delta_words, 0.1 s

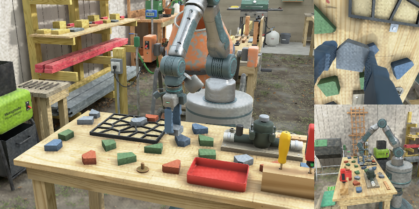R 74 542 1325, 7 99 12, 47 -14 87, 57. Base. Camera 625, 0 33 95, 100 1 0

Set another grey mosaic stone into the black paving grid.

R left 11 away 59 tipaway 1 ccw 2 close 11 B500500500
